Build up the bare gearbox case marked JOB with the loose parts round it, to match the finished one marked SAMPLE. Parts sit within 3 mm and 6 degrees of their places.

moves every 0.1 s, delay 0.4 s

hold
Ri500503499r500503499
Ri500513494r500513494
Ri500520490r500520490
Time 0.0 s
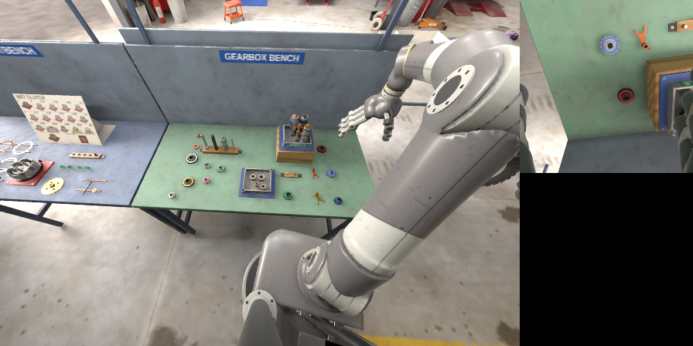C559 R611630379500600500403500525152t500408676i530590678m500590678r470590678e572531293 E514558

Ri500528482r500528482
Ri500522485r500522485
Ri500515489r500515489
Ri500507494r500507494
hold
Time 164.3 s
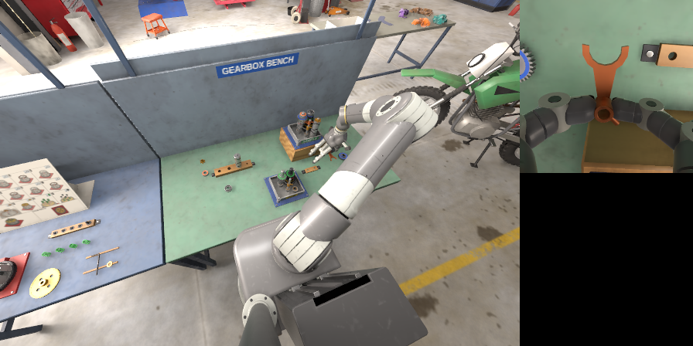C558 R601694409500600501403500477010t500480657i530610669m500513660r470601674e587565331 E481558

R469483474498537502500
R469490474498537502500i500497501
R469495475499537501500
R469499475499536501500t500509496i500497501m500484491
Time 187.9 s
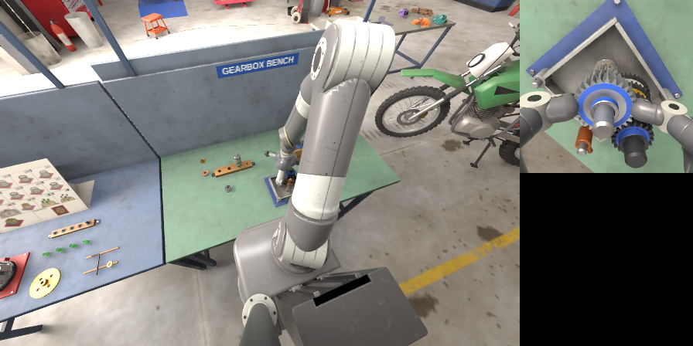C558 R531690368500600498536502593046t500463659i530595676m500532660r470594676e537533324 E481558

R500500500t500499501m500500501
R500499500t500498504m500502500
R500498500t500498505m500503501
R499491500t500495508m500504504
R497484499500501500500t500491514i500514492m500507513r500514493
R488481498500504500500t500493511i500517491m500504511r500520489
R477484498500508500500t500498505i500517490m500506510r500522487
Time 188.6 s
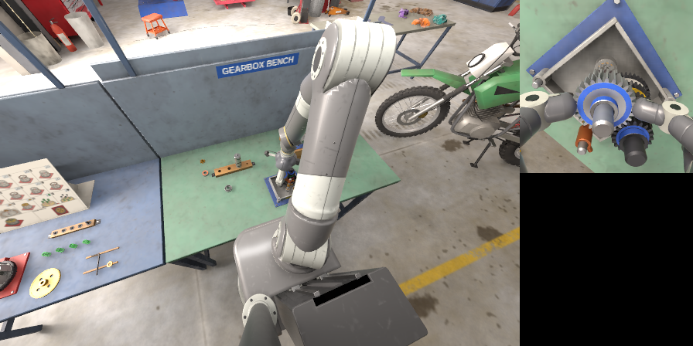C558 R531690368500600498536502593052t500460662i530595676m500535661r470594676e537533323 E481558

R464494498500512500500t500500501i500515490m500503504r500516489
R455505497500515500500t500501499i500513490m500503502r500511491e479503506
R451513497500516500500t500502498i500510492
R451516497500516500500t500503498r500505496
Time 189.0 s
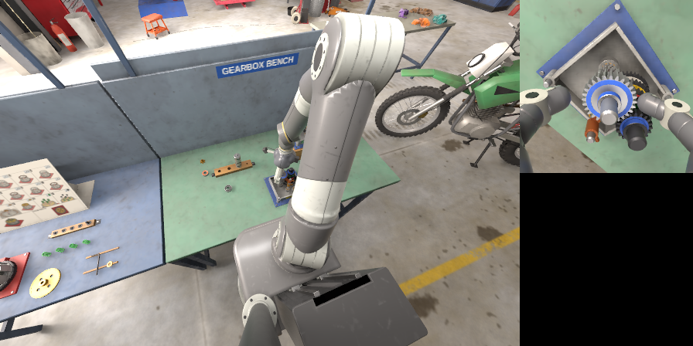C558 R526683367500600499542501591067t500451675i530611668m500542673r470613667e534529317 E481558

R451517496500516500500t500501499r500503497
R451517496501516500500r500505496
R451517496501516500500i500501499r500502498
R452517496501517501500
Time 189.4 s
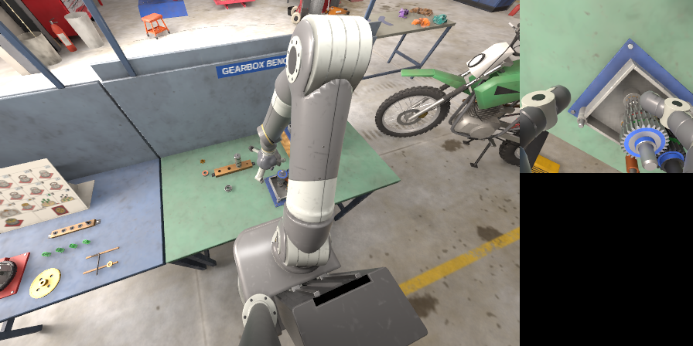C558 R505687366500600499563501578069t500453674i530623658m500545675r470620661e522532322 E481558

R452517497501516501500
R452517496500516500500
R452516496501516500500
R455515496501514500500
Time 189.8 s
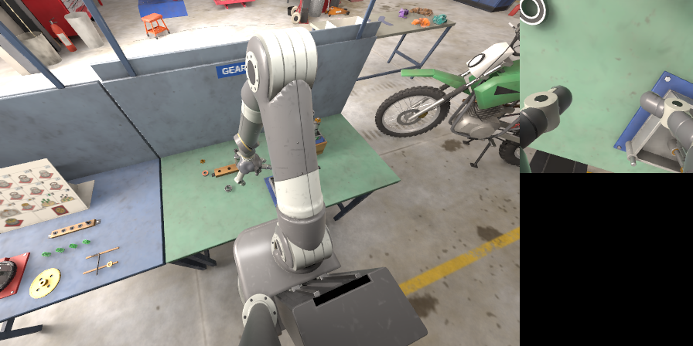C558 R484695365500600499581501559068t500453673i530624657m500545675r470624657e506537326 E481558

R467512497501511500500
R479508499501507500500
R490503499500503501500
R497500500
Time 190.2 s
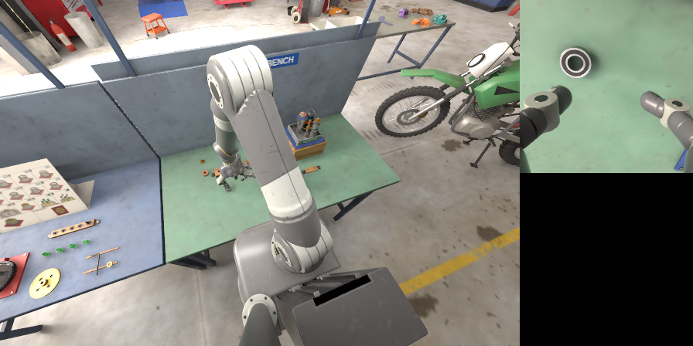C558 R463702363500600499592500538068t500453673i530624657m500545675r470624657e489545326 E481558

hold
hold
R500508500t500503495m500496493
R500517500t500505493m500495493
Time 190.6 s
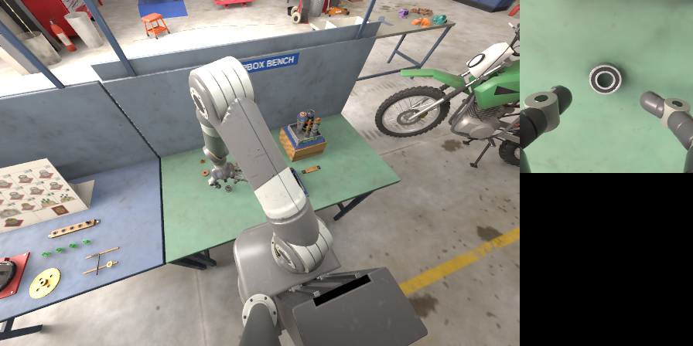C558 R457704363500600500595500532068t500453673i530624657m500545675r470624657e484547326 E481558

R501523500t500505492m500495492e494516512
R500525500501500500500t500504493m500496493e493517513
R500523500t500503495m500496493
R500520500m500496494
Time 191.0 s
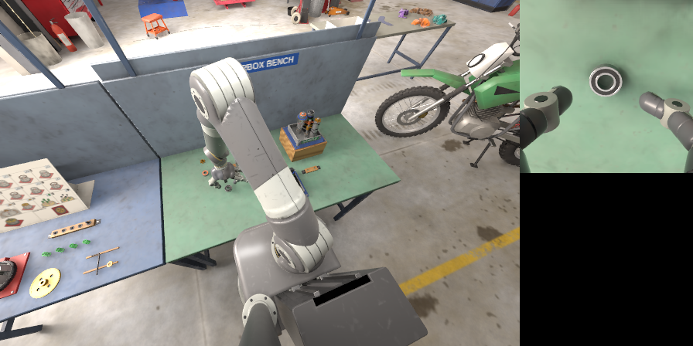C558 R457708363500600500595500532061t500456670i530624657m500541670r470624657e482550328 E481558

R500516500t500501497m500496496
R501510499t500501496m500496498
R503508500t500502498m500496500
Rt500503500m500495500
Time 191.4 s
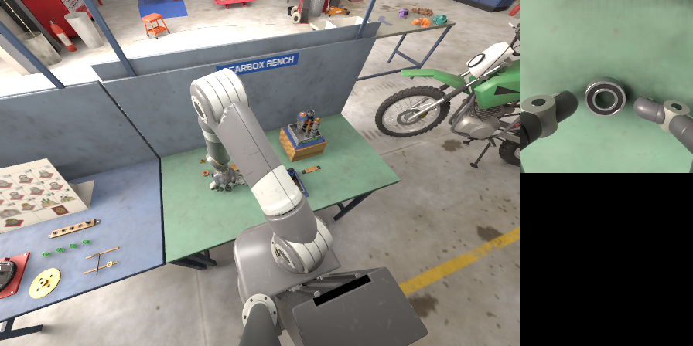C558 R457718363500600500595500532050t500462662i530624657m500535662r470624657e479557333 E481558

Rt500504501m500496501
Rm500496501
Rt500503501m500500501
Rt500506501m500502501
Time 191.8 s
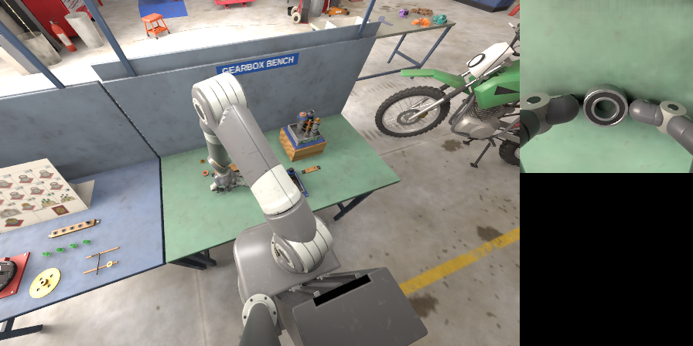C558 R457720363499600500595501532043t500464657i530624657m500530659r470624657e479559334 E481558

Rt500504499i500498502m500496499r500498502
Rt500507498i500493506m500490497r500493506
Rt500509497m500484494
Ri500492506r500492506
Ri500492506m500485495r500492506
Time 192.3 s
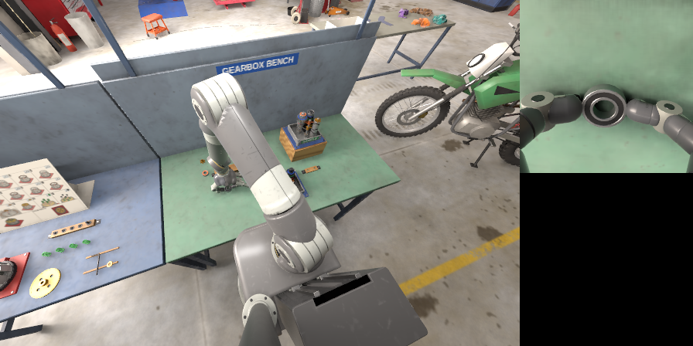C558 R457720363499600501595500532038t500467657i530624657m500529659r470624657e479559334 E481558

R500500499t500509498i500492506
R500496499i500492506r500492506
R501488499
R503479500499501501500i500492505r500492505
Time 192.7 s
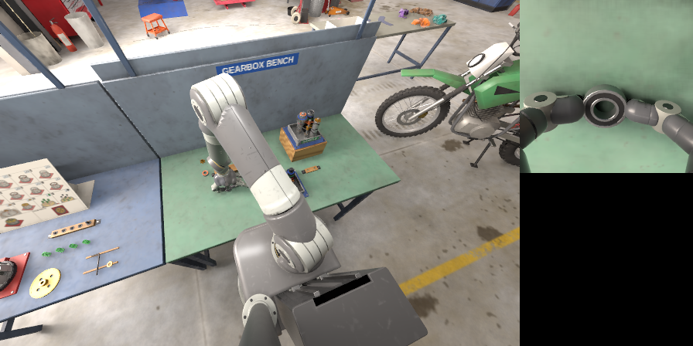C558 R457720363500600501595500532035t500468657i530620661m500527658r470620661e478559333 E481558

R511470501500503501500i500492505r500492505
R520465502500506500500i500492505r500492505
R530465503499509500500i500492505r500492505
R536466504499510500500i500492505r500492505
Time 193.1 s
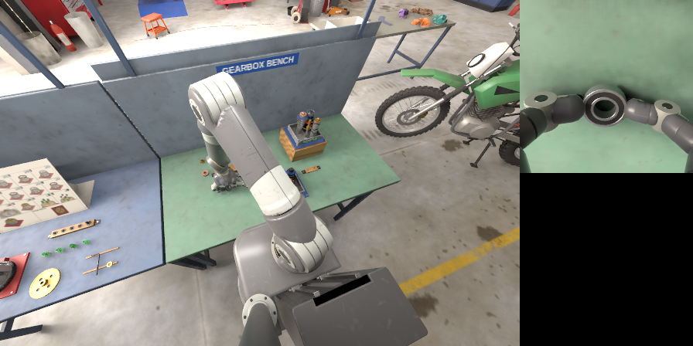C558 R458716363500600501595499532035t500468658i530612667m500527659r470613666e480555331 E481558

R540467505500511500500i500492504r500491504
R540468504500512500500
R539468504499512499500
R539468504499511499500i500497501r500498501
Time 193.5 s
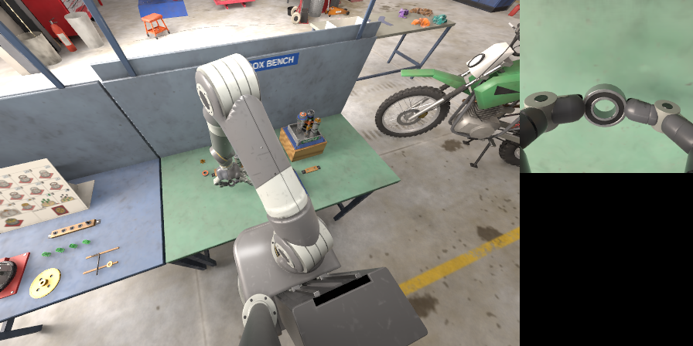C558 R468702364500600501598500522035t500468658i530603672m500527659r470604672e492542325 E481558

R540468504499511500500
R541469504499512500500
R543474505500513499500
R546482505500513499500
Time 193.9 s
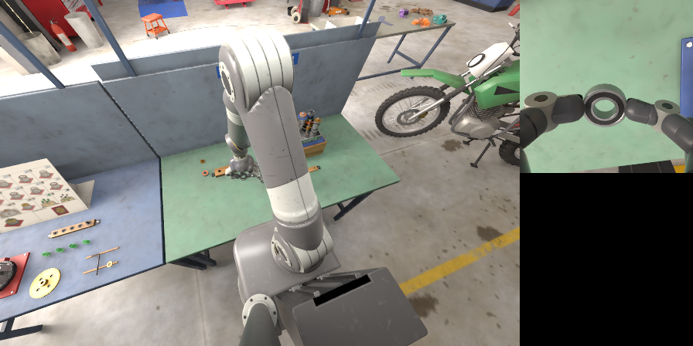C558 R485687365500600501600500504035t500468658i530596676m500527659r470596675e504532316 E481558

R548492506499514499500
R550500506499515499500
R551504506500515499500e517502509
R550505505500514499500e517503510
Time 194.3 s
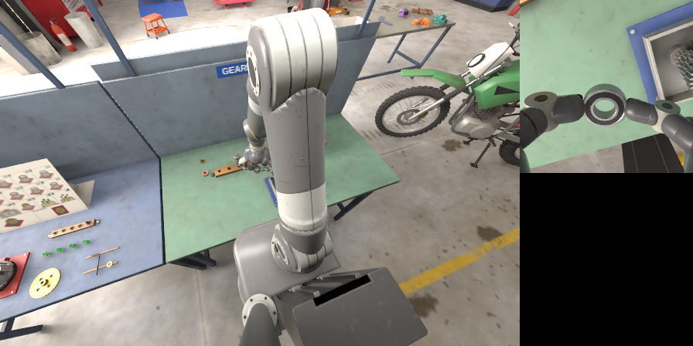C558 R503675367499600501599501485035t500468658i530594676m500527659r470595676e514526308 E481558

R546505504500513500500
R540504504500512500500
R530503504500509499500
R518502502500505499500
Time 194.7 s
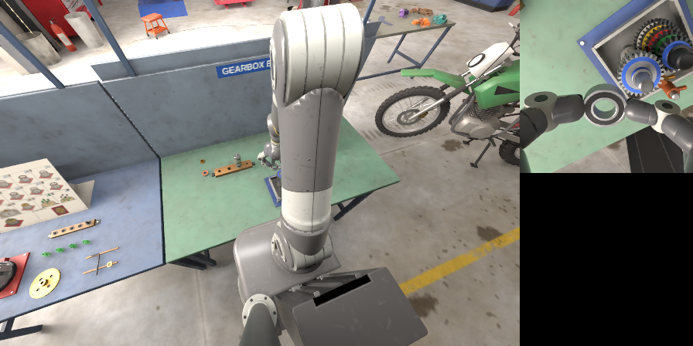C558 R526675369500600500593500463035t500468658i530594676m500527659r470595676e522526311 E481558

R509501500
hold
hold
hold
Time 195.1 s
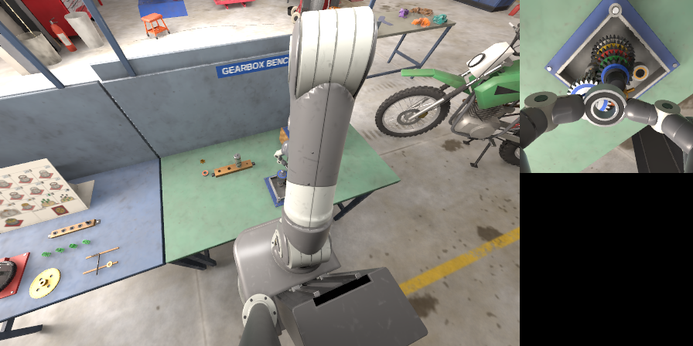C558 R541677371500600500586500449035t500468658i530594676m500527659r470595676e525528315 E481558

R499500500500501500500
hold
R500504501501500500500
R501508501
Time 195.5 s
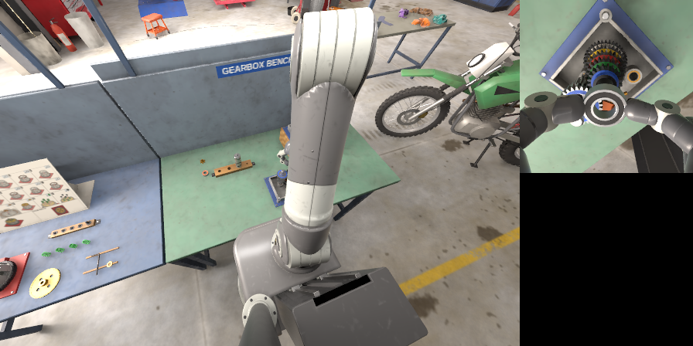C558 R543677371500600500586500449035t500468658i530594676m500527659r470595676e525528315 E481558

R501510500
R500510500
R500510500
R500510500
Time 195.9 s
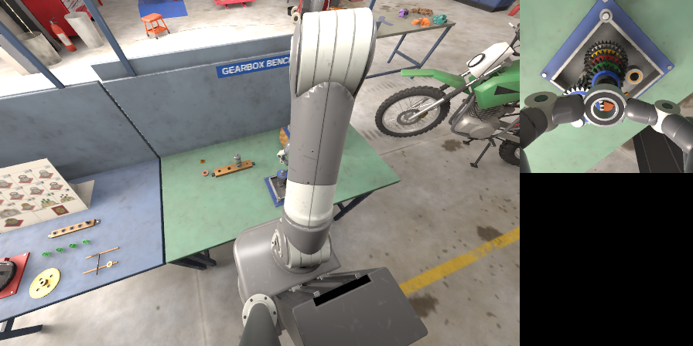C558 R543678371500600501585500448035t500468658i530594676m500527659r470595676e526529317 E481558

R500510500
R500509500
hold
R500501500
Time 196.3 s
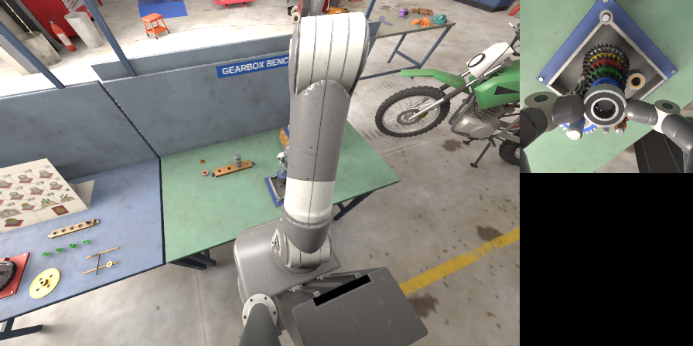C558 R543683371500600501585500448035t500468658i530594676m500527659r470595676e526531320 E481558

hold
hold
R500500500t500507497m500489495
R500499500t500502499m500496499
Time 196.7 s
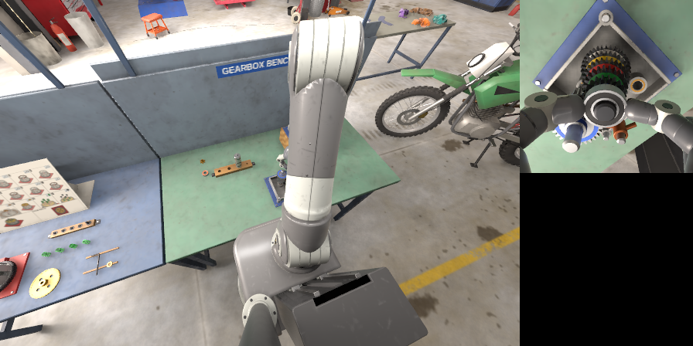C558 R543686371500600501585500448035t500469658i530594676m500527659r470595676e526532322 E481558

Rt500499500m500501500
R500497500t500498500m500502500
R499490500t500497500m500503500
R496483500500499500500t500496500m500503500
R487478501500496500500t500493506i500514493m500512510r500514493
R477477503500492500500t500489513i500520489m500510512r500520489
